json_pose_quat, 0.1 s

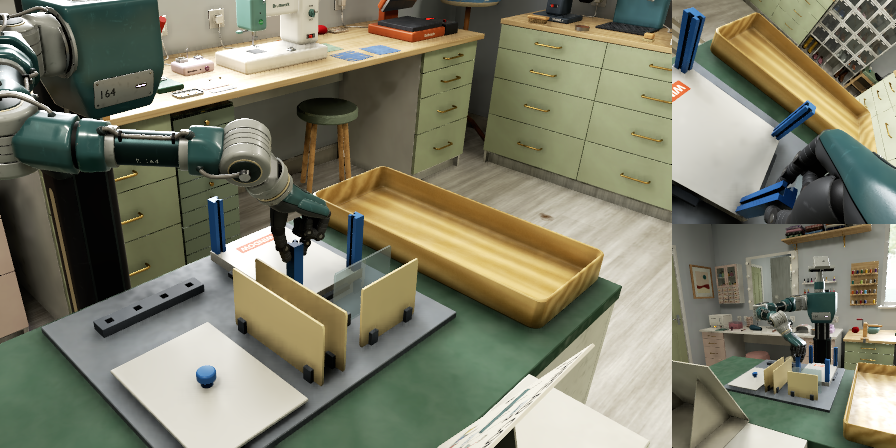R 601 -20 128, 1 -3 -100, 13 99 -3, 10, tips 15 28 125, 15 61 126, 7 45 63, -10 43 56, -22 42 51. Base. Camera 1194 -665 650, -55 69 -47, 77 63 3
{"arm": {"position": [0.601, -0.020, 0.128], "rotation": [0.007, 0.067, 0.998, -0.016], "gripper": 0.010, "thumb": [0.015, 0.028, 0.125], "index": [0.015, 0.061, 0.126], "middle": [0.007, 0.045, 0.063], "ring": [-0.010, 0.043, 0.056], "little": [-0.022, 0.042, 0.051]}, "base": [0.000, 0.000, 0.000]}

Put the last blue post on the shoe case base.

{"arm": {"gripper": 0.012, "thumb": [0.015, 0.026, 0.125], "index": [0.015, 0.063, 0.126], "ring": [-0.011, 0.043, 0.056], "little": [-0.021, 0.041, 0.051]}}
